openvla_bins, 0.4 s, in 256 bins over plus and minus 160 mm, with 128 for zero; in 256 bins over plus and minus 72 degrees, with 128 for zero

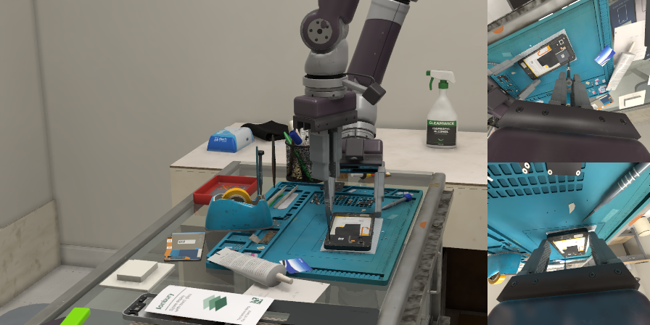R 193 79 1428, -9 93 -36, 98 2 -19, 74. L 131 13 1290, 3 96 26, -76 19 -62, 14. Base. Camera 486, -3 -96 -26

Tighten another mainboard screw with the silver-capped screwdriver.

128 128 128 128 128 128 184 129 128 128 131 210 150 0 128 128 128
